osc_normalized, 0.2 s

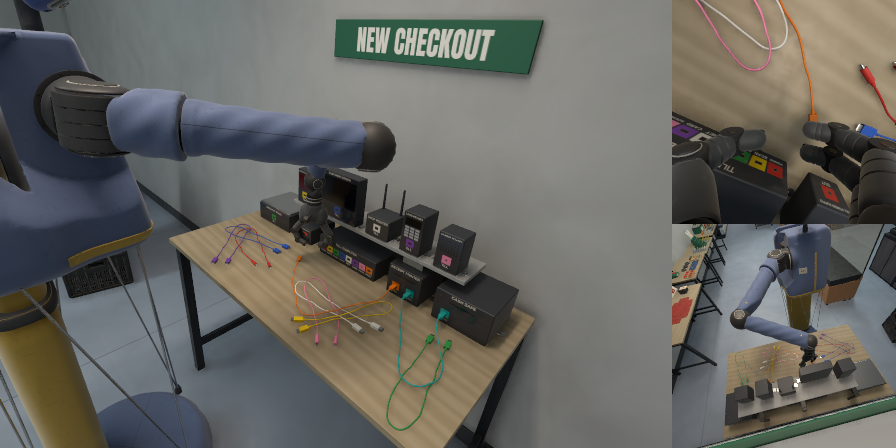R 714 -209 91, 0 0 -100, -36 93 -1, 40, tips 0 -32 159, 15 31 160, -15 30 160. Base. Camera -145 -1050 787, 68 58 -45, 67 -74 6

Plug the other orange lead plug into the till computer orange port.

[-0.006, 0.211, -0.120, 0.003, 0.001, 0.053, 0.47, 0.000, 0.000, 0.000, 0.000, 0.000, 0.000, 0.000, 0.000, 0.000, 0.000, 0.000, 0.000]
